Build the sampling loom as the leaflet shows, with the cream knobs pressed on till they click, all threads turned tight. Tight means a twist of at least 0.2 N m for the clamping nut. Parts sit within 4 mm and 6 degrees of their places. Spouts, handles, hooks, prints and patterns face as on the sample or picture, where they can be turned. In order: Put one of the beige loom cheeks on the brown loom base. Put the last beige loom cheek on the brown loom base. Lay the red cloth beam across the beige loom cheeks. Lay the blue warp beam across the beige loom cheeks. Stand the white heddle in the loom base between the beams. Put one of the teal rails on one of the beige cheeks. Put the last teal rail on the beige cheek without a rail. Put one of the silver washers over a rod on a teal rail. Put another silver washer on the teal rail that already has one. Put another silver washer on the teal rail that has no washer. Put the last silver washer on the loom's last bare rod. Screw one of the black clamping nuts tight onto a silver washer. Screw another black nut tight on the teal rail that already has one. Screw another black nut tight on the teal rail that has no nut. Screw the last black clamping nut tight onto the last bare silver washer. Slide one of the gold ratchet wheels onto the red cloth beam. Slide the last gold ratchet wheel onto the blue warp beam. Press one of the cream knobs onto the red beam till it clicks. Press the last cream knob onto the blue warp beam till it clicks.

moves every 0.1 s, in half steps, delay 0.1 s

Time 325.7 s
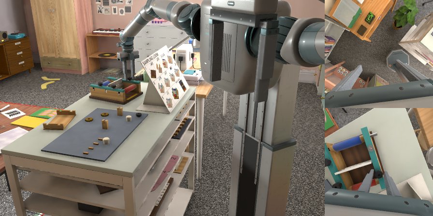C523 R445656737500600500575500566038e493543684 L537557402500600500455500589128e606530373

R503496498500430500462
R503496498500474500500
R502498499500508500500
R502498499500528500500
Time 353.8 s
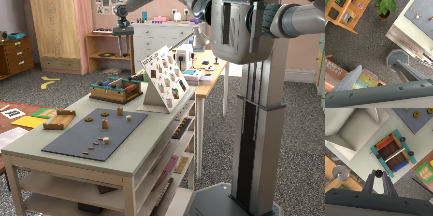C523 R436622749501600499406501466026e513521775 L558557498500600500456500590128e627530469

R429622498500454502500
R453618498500458502500
R471606497500464502500
R488582499502474502500
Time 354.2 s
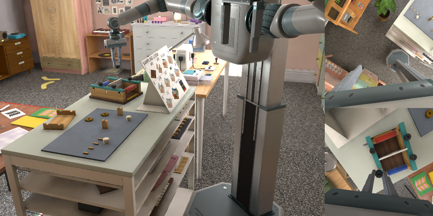C523 R425640749501600498417500445026e503544774 L558557498500600500456500590128e627530469

R496560500502484502500
R500538500
R502522500500496502500
R502510500
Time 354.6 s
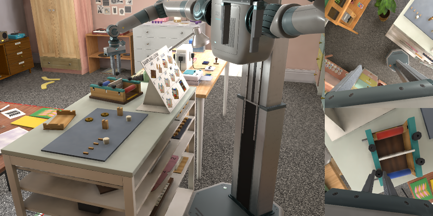C523 R424650749501600499422500437026e500553773 L558557498500600500456500590128e627530469

hold
hold
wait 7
R502502500
R502506502
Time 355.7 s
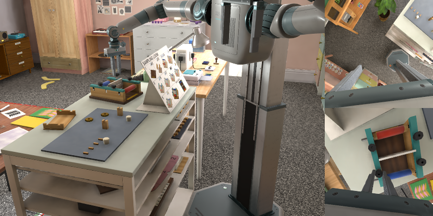C523 R424651749500600499422500437026e500554772 L558557498500600500456500590128e627530469

R502508502
R504510502
R504510500
R504510500
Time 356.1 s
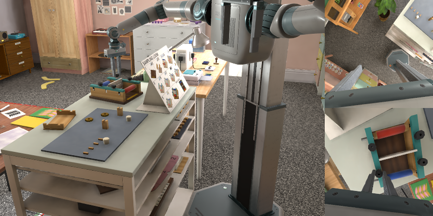C523 R424653749500600499422500437026e500554772 L558557498500600500456500590128e627530469

R502508500
hold
hold
hold
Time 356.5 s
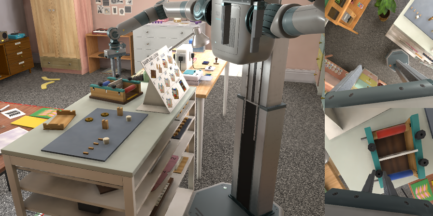C523 R424653749500600499422500437026e500555772 L558557498500600500456500590128e627530469

R502502500500546500500
R502502500500592500500
R502500500500632500500
R502500500500650500500
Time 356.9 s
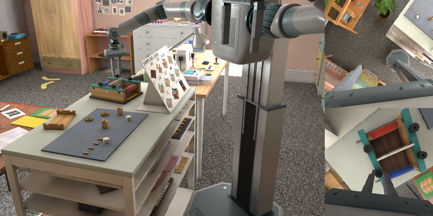C523 R424653749500600499409500458026e500555772 L558557498500600500456500590128e627530469

R502500500500656498500
R502500500500660498500
R502500500500660498500
R502500500500660498500
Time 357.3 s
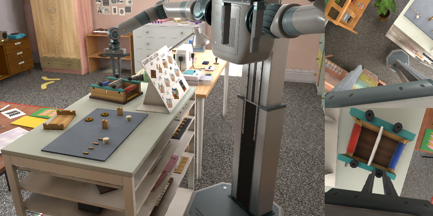C523 R424654749500600499407500536026e500555772 L558557498500600500456500590128e627530469

R502500500500660498500
R502500500500660498500
R502500500500658498500
R502500500500658498500
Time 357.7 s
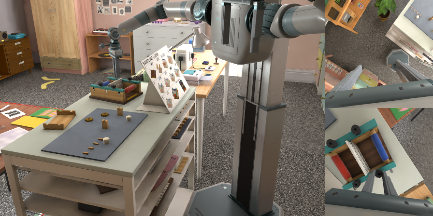C523 R424654749500600500465500594026e500554772 L558557498500600500456500590128e627530469

R502500500500658498500
R502500500500660498500
R502500500500660498500
R502500500500658498500
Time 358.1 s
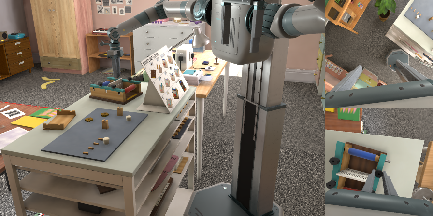C523 R424654749500600500545500589026e500555772 L558557498500600500456500590128e627530469

R502500500498658498500
R502500500498658498500
R502500502500660498500
R502500502498658498500
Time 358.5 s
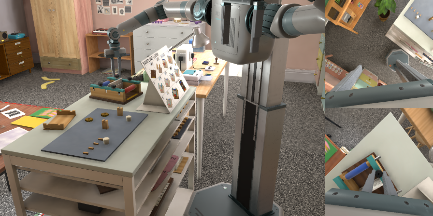C523 R424654749500600500596500527026e500555772 L558557498500600500456500590128e627530469

R502500502498658498500
R502500502500652498500
R502500500498618498500
R502500500498578498500
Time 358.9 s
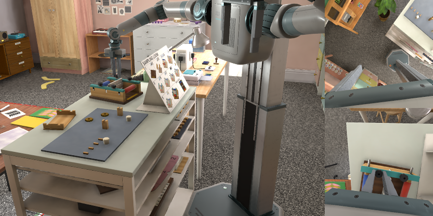C523 R424654749500600500585500448026e500555772 L558557498500600500456500590128e627530469

R502500500498540500500
hold
hold
hold
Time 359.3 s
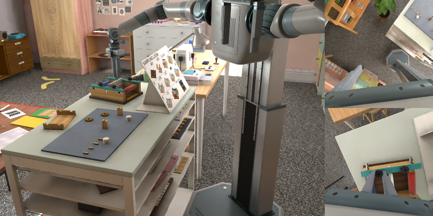C523 R424654749500600500570500429026e500555772 L558557498500600500456500590128e627530469

hold
hold
R504500500498454500512
R504500500498408500500
R504500500498366500500
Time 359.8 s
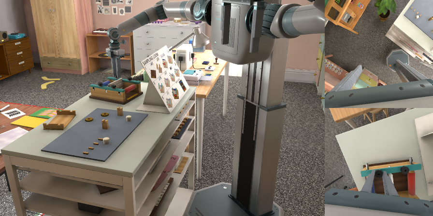C523 R424654749500600499576500435038e500555772 L558557498500600500456500590128e627530469

R502496500500350500500
R502496500500342502500
R502496500500340502500
R502496500498340502500
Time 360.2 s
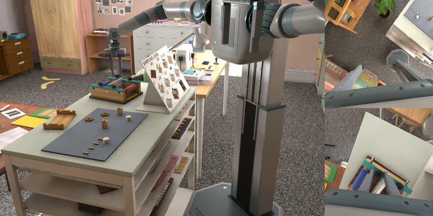C523 R424654749500600499600500506038e500555772 L558557498500600500456500590128e627530469

R502498500498340500500
R502498500498340500500
R502498500500340502500
R502498500500340502500
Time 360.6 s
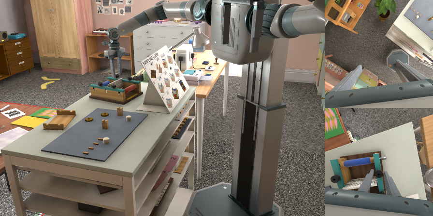C523 R424654749501600499562500578038e500556772 L558557498500600500456500590128e627530469

R502496500498340502500
R504498500498340502500
R502498500498340502500
R502498500498340502500
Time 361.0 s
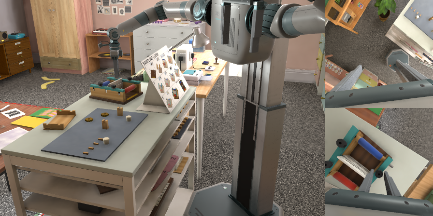C523 R424654749500600499484501599038e500555772 L558557498500600500456500590128e627530469

R502498500500340502500
R502498500500340502500
R504498500500340502500
R504496500500340500500
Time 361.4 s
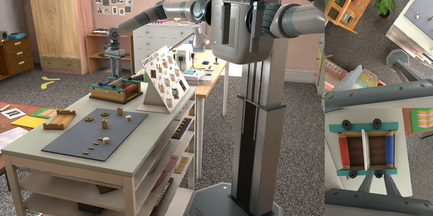C523 R424654749500600499416501554038e500555772 L558557498500600500456500590128e627530469

R504496500500340500500
R502498500500340500500
R502498500498340500500
R502498500498340500500
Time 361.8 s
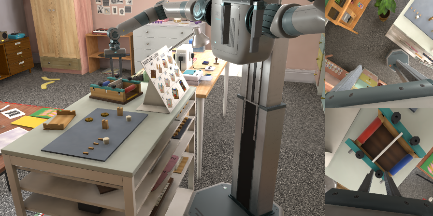C523 R424654749501600499404500473038e500555772 L558557498500600500456500590128e627530469

R502498500498340502500
R502498500498340502500
R502498500500348502500
R502496500500382502500
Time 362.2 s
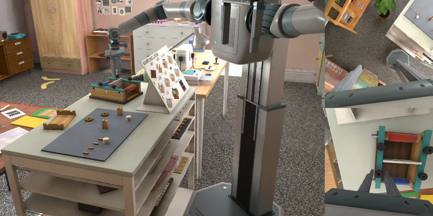C523 R424654749500600499455499411038e500555772 L558557498500600500456500590128e627530469

R502496500500430500462
R502496500500506500500
R504498500500574500500
R502498500500622500500
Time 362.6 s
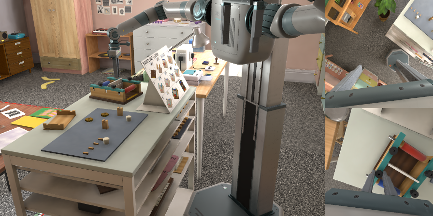C523 R424654749500600499486499401027e500555772 L558557498500600500456500590128e627530469

R504498500500646498500
R504498500500656498500
R504498500502658498500
R504498500502660498500
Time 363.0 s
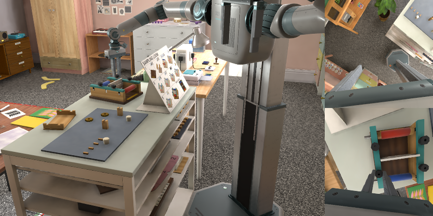C523 R424654749500600499423499436027e500555772 L558557498500600500456500590128e627530469

R504498500500660498500
R504498500500660498500
R502498500500660496500
R502498500500660496500
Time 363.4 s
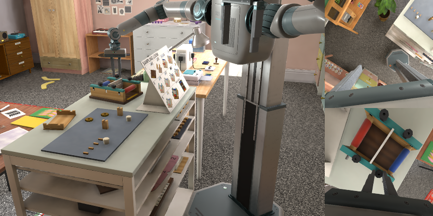C523 R424654749499600499401499514027e500554772 L558557498500600500456500590128e627530469

R502498500500660496500
R502498500500660496500
R502498500498660498500
R502498500498660498500
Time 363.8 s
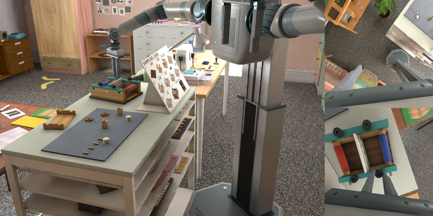C523 R424654749500600500444500583027e500555772 L558557498500600500456500590128e627530469

R502498500498660498500
R502498500498660498500
R502498500498660498500
R502498500498660498500
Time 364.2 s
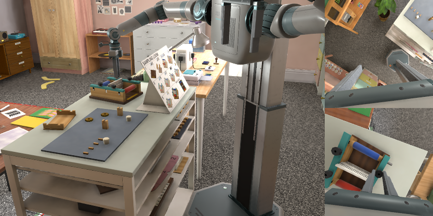C523 R424654749500600500524500597027e500555772 L558557498500600500456500590128e627530469

R502498500500660498500
R502498500500660498500
R502498500500660498500
R502498500500660498500
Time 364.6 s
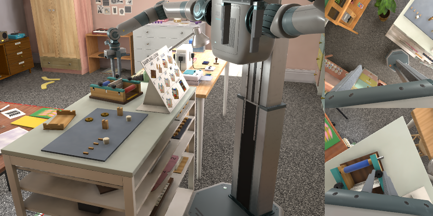C523 R424654749500600499588500547027e500555772 L558557498500600500456500590128e627530469

R502498500500660498500
R502498500500660498500
R502498500500654498500
R504498500500620498500
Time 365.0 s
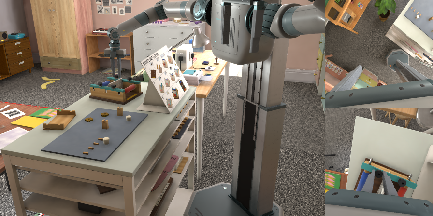C523 R424654749500600500594500466027e500555772 L558557498500600500456500590128e627530469

R504498500498580498500
hold
R504498500498518498500
hold
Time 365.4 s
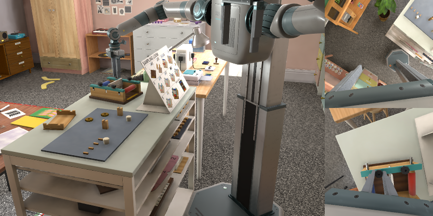C523 R424654749500600500571500429027e500555772 L558557498500600500456500590128e627530469

hold
hold
hold
R504498500498454498512
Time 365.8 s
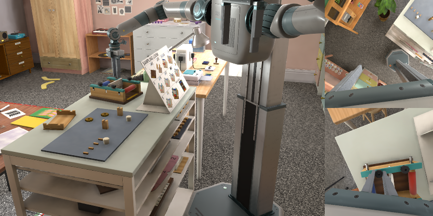C523 R424654749500600500570500428027e500555772 L558557498500600500456500590128e627530469

R504498500498406498500
R504498500498366498500
R502498500498350500500
R502498500498344500500
